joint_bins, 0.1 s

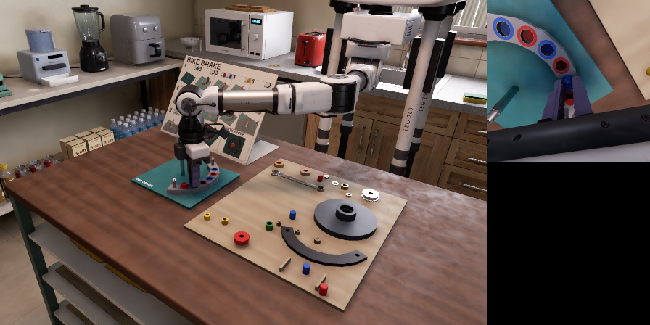R joints -14 93 94 67 86 88 -28, 838 -220 43, 0 0 -100, 43 90 -1, 13. Torso joints 661. Base. Camera 1441 361 536, -73 -51 -46, -58 81 2

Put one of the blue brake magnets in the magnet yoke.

128 128 128 128 128 128 128 0 128 128 128 128
